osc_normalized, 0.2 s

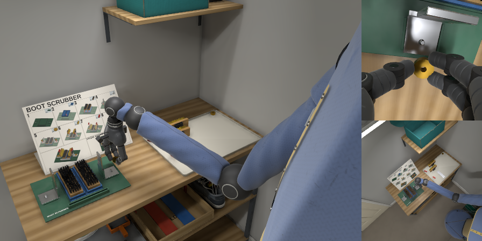R 895 -188 77, 14 -3 -99, 96 -26 14, 17, tips 0 -21 176, 15 18 178, -15 19 177. Base. Camera 82 538 901, 48 -71 -52, -83 -56 1

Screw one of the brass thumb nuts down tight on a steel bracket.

[0.060, 0.107, -0.070, 0.026, 0.104, 0.001, 0.98, 0.000, 0.000, 0.000, 0.000, 0.000, 0.000, 0.000, 0.000, 0.000, 0.000, 0.000, 0.000]
